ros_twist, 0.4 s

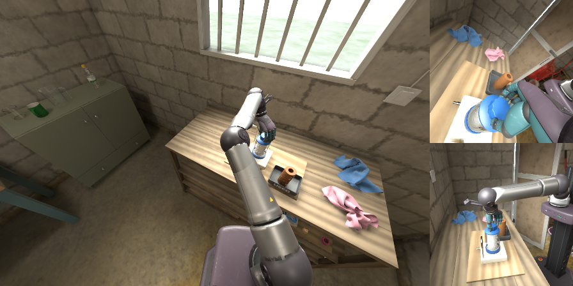R 633 5 212, 0 0 -100, -63 -77 0, 41, tips 17 20 124, 21 77 126, 3 76 125, -12 69 122, -27 71 109. Base. Camera 21 170 796, 65 13 -75, 20 -98 0

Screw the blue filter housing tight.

twist: {linear: {x: -0.001, y: 0.000, z: 0.000}, angular: {x: 0.00, y: 0.00, z: 0.61}}
gripper: {position: 0.057}
thumb: {thumb_x: -0.003, thumb_y: -0.082, thumb_z: 0.015}
index: {index_x: 0.004, index_y: 0.062, index_z: 0.008}
middle: {middle_x: -0.001, middle_y: 0.046, middle_z: 0.005}
ring: {ring_x: 0.000, ring_y: 0.030, ring_z: 0.000}
little: {little_x: 0.000, little_y: 0.029, little_z: 0.000}
cmd_vel: {linear: {x: 0.000, y: 0.000}, angular: {z: 0.000}}
